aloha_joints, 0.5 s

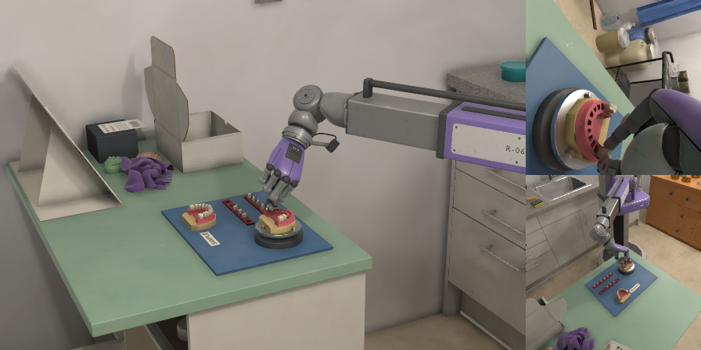R joints 40 91 182 45 -88 -135, 661 -339 79, 53 -10 -84, 12 99 -4, 0, tips 14 39 123, 18 61 122, 6 37 88, -9 31 78, -19 32 71. Torso joints 599. Base. Camera 889 1336 812, -12 -92 -37, -99 14 -2
[0.705, 1.589, 0.182, 0.793, -1.541, -2.364, 0.00, 0.014, 0.039, 0.123, 0.018, 0.061, 0.122, 0.006, 0.037, 0.088, -0.009, 0.031, 0.078, -0.019, 0.032, 0.071, 0.599, 0.000, 0.000, 0.000]

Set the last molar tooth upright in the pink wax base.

[0.706, 1.598, 0.183, 0.792, -1.548, -2.358, 0.00, 0.014, 0.047, 0.120, 0.018, 0.057, 0.121, 0.006, 0.036, 0.087, -0.009, 0.031, 0.078, -0.018, 0.032, 0.071, 0.599, 0.000, 0.000, 0.000]
